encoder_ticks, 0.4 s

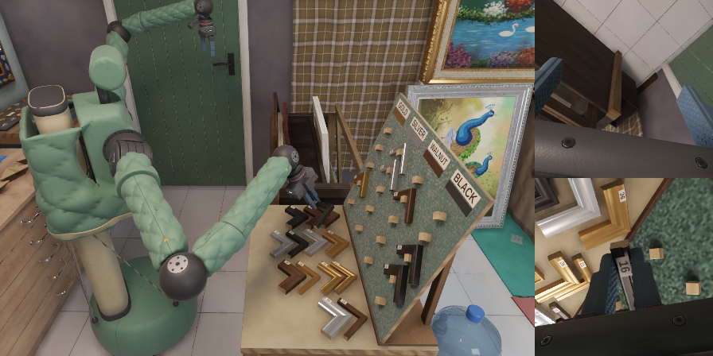R joints -21 82 31 126 63 -86 105, 609 -598 921, 45 -24 -86, 88 32 37, 15. L joints 150 60 -120 108 123 -104 45, 609 376 1240, 0 0 -100, 0 100 0, 110. Torso joints 511. Base. Camera -27 -1444 1689, 40 75 -54, 88 -47 -1
1811,2984,2398,3486,2765,1064,3247,15,3754,2725,680,3276,3453,869,2555,110,511,0,0,2048

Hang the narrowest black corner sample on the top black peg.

1820,2899,2491,3435,2676,1075,3101,0,3753,2726,680,3276,3452,869,2555,110,512,0,0,2048
